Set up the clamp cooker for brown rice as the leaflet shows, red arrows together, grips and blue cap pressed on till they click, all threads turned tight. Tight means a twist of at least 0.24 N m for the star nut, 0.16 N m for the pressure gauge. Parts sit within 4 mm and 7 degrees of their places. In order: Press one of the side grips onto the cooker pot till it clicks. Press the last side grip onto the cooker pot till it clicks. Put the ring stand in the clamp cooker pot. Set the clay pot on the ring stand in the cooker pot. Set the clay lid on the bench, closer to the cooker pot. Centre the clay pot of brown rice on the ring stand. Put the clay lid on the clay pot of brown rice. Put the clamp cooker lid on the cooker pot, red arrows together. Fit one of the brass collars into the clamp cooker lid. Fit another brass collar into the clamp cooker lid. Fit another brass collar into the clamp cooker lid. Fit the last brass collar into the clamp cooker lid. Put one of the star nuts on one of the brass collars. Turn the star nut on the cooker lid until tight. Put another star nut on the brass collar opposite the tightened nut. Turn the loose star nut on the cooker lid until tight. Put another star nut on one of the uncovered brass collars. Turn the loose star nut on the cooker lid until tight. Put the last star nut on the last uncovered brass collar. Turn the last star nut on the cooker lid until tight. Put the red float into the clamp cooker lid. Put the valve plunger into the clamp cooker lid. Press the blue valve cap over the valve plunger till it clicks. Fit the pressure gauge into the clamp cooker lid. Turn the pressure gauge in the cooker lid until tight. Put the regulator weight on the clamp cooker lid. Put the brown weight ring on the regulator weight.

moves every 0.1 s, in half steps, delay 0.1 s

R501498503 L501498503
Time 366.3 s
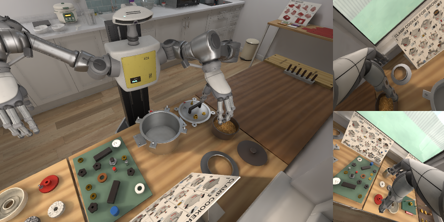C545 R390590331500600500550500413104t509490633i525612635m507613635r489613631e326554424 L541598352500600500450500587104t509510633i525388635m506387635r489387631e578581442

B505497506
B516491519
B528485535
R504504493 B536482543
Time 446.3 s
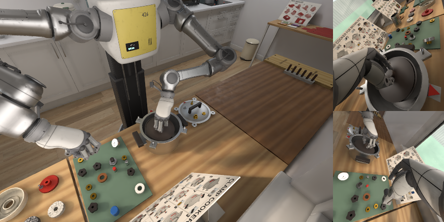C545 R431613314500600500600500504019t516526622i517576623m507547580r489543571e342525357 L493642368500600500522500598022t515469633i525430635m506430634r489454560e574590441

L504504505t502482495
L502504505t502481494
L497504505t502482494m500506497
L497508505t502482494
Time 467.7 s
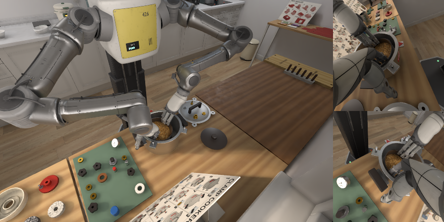C545 R472645347470595486552528581078t512514636i524610636m506607635r489608631e391575330 L506647394499596526560479577102t510503634i525385633m507387634r489386630e590569452

Ri501499499m500498501 Li500514503m499510501r500511502
Ri502496499r499495501 L506502510504500497500i500517504m500512501r500512502
Rm500493501r499492501 Li500518504m500514501r500514503
Ri502494499m500491501r499490502 Li500520504m500514501r500515503
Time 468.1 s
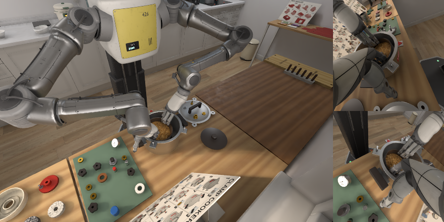C545 R472645346471595486552528581101t510497634i525615633m507613634r489614630e390575330 L506647394500596527561479577101t510504634i525385633m507387634r489386630e590568452

Ri501490500m500489501r499488502 Li500520504m499515501r500515503
Ri501487502m500487501r499486502 Li500521504m499515501r500516502
R493496492i501485504m500485502r499484502 L507500513i500521503m500515501r500516502
R493492492i501484505m500484502r499483503 L507498513i500522503m500515501r500516502
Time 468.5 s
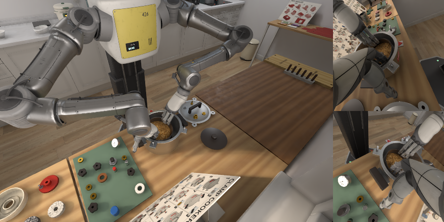C545 R472645346471595487552527581102t510496634i525615631m507613634r489614630e390575330 L506647394499596526561479577098t510504634i525389634m506391635r489390631e590568451

R494488490496502500500i501482505m500483502r499482503 L507494513502498496500i500522503r500516502
R492486489494502499500i501480505m500481501r499481503 L509490514500498496500i500522503m500514500r500516502
R492484489495502497500i501479505m499481501r499480502 L508488515501500494500i500523503m500514500
R492486489494502494500i500478505m499481501r499480502 L509486516500500491500m500515500r500516501
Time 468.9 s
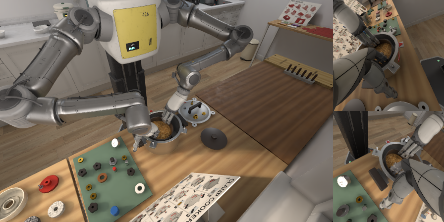C545 R472644347472595486552527581100t510496634i525614633m507612635r489612630e390574330 L506645394500597525560480577096t510504634i525390634m507392635r489391631e590567451

R493488487492502494500i500477504m500480500r499479502 L510488515499498488500i500524503r500517501
R494490486490502493500i500476504m500480500 L513492514499498488500i500525503
R494494486491502491500i501475504r499479502 L512496516499498488500i500525503m499515500
R492498485491502491500i501475504m500480500 L514498516499498486500i500526503r500517502
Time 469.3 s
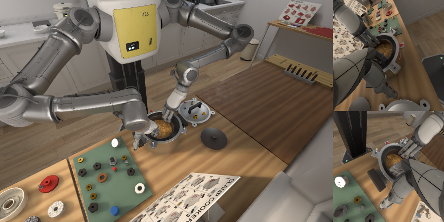C545 R473642347479596484554525580097t510496634i525611634m506609635r489609631e387574331 L507642394506597523559478578096t510504634i525391635m507393635r489392631e590566450

R492498485490502493500i501475503m500480499r499479501 L513500518500498487500m499515500
R491498484489502494500i500474503 L514500516501498489500i500527502
R491500484i500473503m500480499r499479501 L511502517502498492500i500528502m499516500r499518501
R489500483494504499500i500473503m500480499 L511502517501498494500i500529502
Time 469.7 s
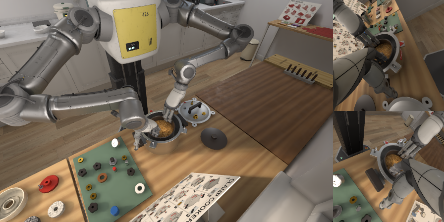C545 R474642347485597481555524580096t510496634i525610635m507607635r489608631e384574331 L508642393513597520557476578096t510504634i525391635m507393635r489391631e589566449

R489500483i500472503 Lr499519501
Rr499479501 Li500529502
Ri500471502 Li500530502
Rm500480498 Lm500516499r500519502
Ri500470502 Li500531502
R487498482492502502500 L511506517504498497500
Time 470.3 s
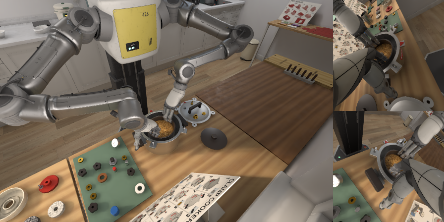C545 R474642347486597481556523580095t510496634i525608635m507606635r489607631e384574332 L508642393514597519557477578095t510504634i525391635m507393635r489392631e589567449

R488498480490502506500i500470502 L511512517503498499500i499532502
R488502480 L511516517502498501500m499516500r499520502
R488506480 L513516518
R487510482i500469502m499482499 L512516520i499533501
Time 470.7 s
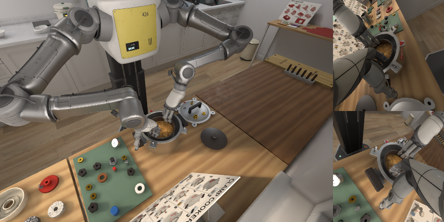C545 R475642347485597480555525579094t510496634i525608635m507606635r489606631e385574331 L508643393513598518558478579095t510504634i525392635m507394635r489393631e589568450

R485510481 L510516519
R485510481 L510518519r499520501
R488508480 L513516518i499533501
R488508480i500468502 L513516518i499534501
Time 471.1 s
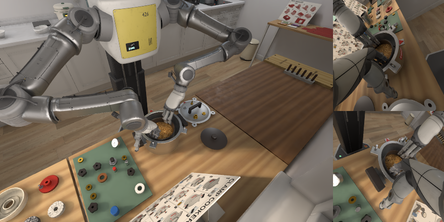C545 R474645347485597480555525580094t510496634i525608635m506606635r489606631e385576332 L507646393512598517558479579094t510504634i525392635m506394635r489393631e589571450

R488506480 L513514518
R485506481r499481501 L512512520
R485504481i500467501m500483500 L512510520i500534501
R488502480
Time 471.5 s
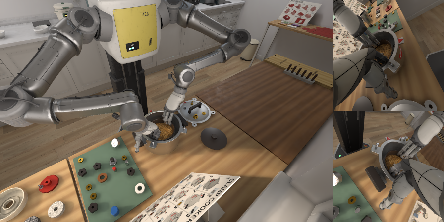C545 R474647347485597480555525579094t510496634i525608635m506605635r489606631e385577332 L507647393512598517558479579094t510504634i524393635m506394635r489394631e588572450

R488500480 Lr499519501
Ri500467501
Ri500467501r498482501 Lm499514499r500518501
Rm500484500
R489498483i500466501 L511504517
R491500486495502502500r499483501 L509504514504498497500
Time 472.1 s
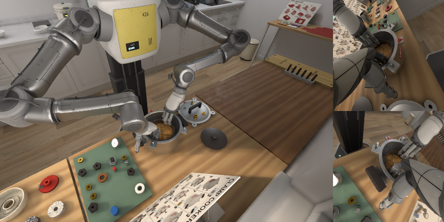C545 R475647347485597480555525579094t510496634i525607635m506605636r488606631e385577332 L507648393512598517558479579094t510504634i525393635m506395635r489394631e588572450

R493500492m500485500 L508504511501500498500m500513500
R494500494497502501500t500499500i500468501m500487499r499485501 L504502509e503492499
R495500497t499496500i500473503m500493500r499490502 L503500506t499503500i500528503m500507501r499511501
R496498498497500501500t499494499i501479503m500499500r499493501 L502500505503498499500t499506499i500522504m500500501r499506502
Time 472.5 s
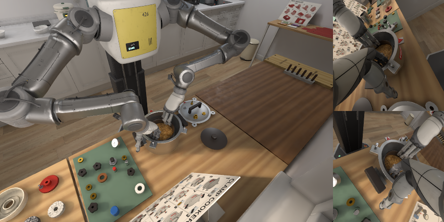C545 R475647349486597481556524580089t510495634i525602636m507600636r489601632e385578332 L506648392512598516559480578089t510504634i525397636m507399636r489399632e588572449

R498498499i501482503m500502500r499497501 L501500503i500519503m499497500r499502502
R499500502i501485502m500505500r499499501 L499500502501500498500i500515502m500494500r499499501
R501500503i500488502m500509500r499502501 L497500501i500512502m500491500
R500500504i500492501m500510499r500504500 L497500501i499508501m500491499r500497500
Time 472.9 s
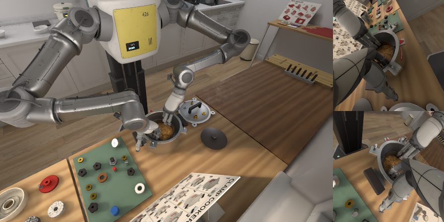C545 R476647349486597481556524579095t509490633i526599638m507603636r488600634e386578332 L506648391512598517558479579095t509509633i526401638m506396636r488399634e587572448

Ri500495501m500508499r501511498 L497500501i499505501r501490498
Ri500499500r501511498 Li499501500m500497499r501489498
Ri500503500r501509498 Li500497499
Ri500505499 Li500494499r500496499
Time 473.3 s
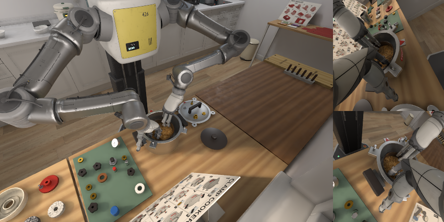C545 R476647350486597480556524579098t509490633i525598639m507612635r488609633e386578332 L505648390512598517558479579098t509510633i525403639m506388635r489391632e587572448

Ri500507498 Li500491498m500499500
Ri500508498 Li501490497
Ri500509498 Li500490497
Ri500507498 Li500491497
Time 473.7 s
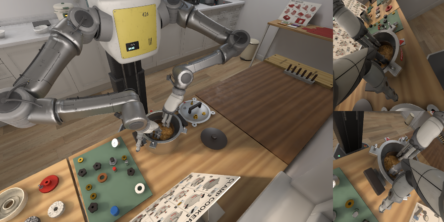C545 R476647349485597480556525579102t509490633i525605637m507612635r489613632e386578332 L506648391512598517558479579102t509510633i524397637m506387635r489387631e587572448

hold
hold
R501482503 L501482503
R501464503 L501464503499500502500
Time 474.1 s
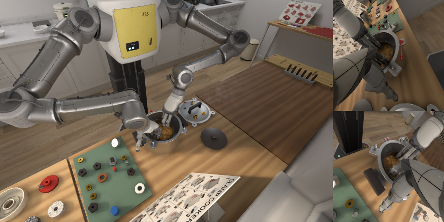C545 R476647349485597480555525579104t509490633i525609636m507612635r489613632e386578332 L506648391513598517558478578104t509510633i524393636m506387635r489387631e587571448

R499448502504500497500 L501448503496500503500
R499438502507500495500 L501436503494500503500
R497428501512500490500 L500426504493500505500
R499426502515500490500 L500424504489500508500
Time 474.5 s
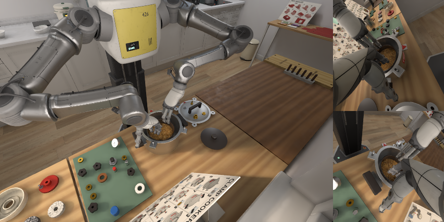C545 R476636350488598483556521580104t509490633i525609636m507612635r489613631e383571331 L506636391510598514559482579104t509510633i524393636m506387635r489387631e590564449

R498438499514500491500 L502438505490500506500
R500456500510500494500 L503456504494500503500e510466510
R500476500 L501476503e505480503
L499490502499500502500e502490501
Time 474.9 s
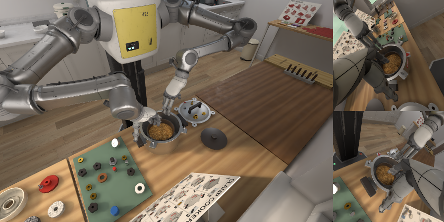C545 R476625350494599491557511582104t509490633i525609636m507612635r489613631e380566331 L506625391507599508559489580104t509510633i524393636m506387635r489387631e592558452

Le500498500
R501498503
hold
Ri498504499m499493500r500498500
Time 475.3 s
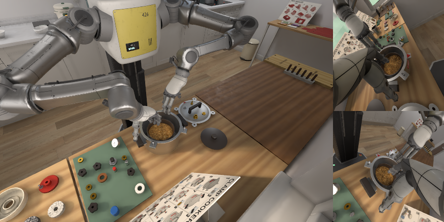C545 R476624349494599491557511582104t509490633i525609636m507612635r489613631e380566331 L506625391506599508559490580104t509510633i524393636m506387635r489387631e593558452

Ri496504499m498466493r499478500
Ri493503499m499442470r499444484
Ri493500499m501446451r500437457
Rm501471458r501456443
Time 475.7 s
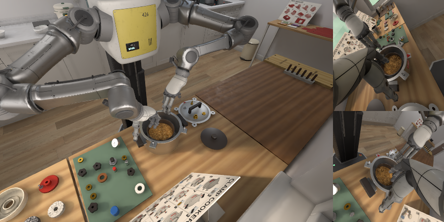C545 R476624349494599491557511582077t509490633i518612635m505555607r488558615e380566331 L506625391506599508559490580104t509510633i524393636m506387635r489387631e593558452

Rm501492478r502485457
Rm501498492
Rm501499495r500500494
hold
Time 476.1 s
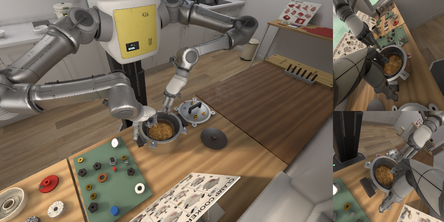C545 R476624349494599491557511582073t509490633i516612634m507547582r489543572e380566331 L506625391506599508559490580104t509510633i524393636m506387635r489387631e593558452

Rm500500498
hold
Lr499514501
Li501495498r499542493
Lm501500500r500566464
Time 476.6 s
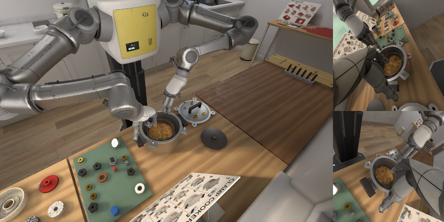C545 R476624349494599491557511582073t509490633i516612634m507547581r489543571e380566331 L506625391506599508559490580104t509510633i524393636m506387635r488405632e593558452

Lr501552445
Lr502526453
hold
Lr501501493
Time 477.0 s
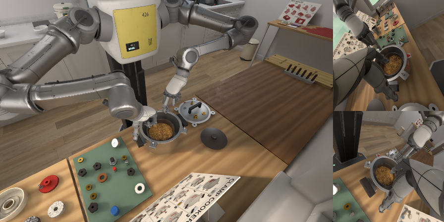C545 R476624349494599491557511582073t509490633i516612634m507547581r489543571e380566331 L506625391506599508559490580104t509510633i525392636m507387635r489457577e593558452

Lr500499495
hold
hold
hold
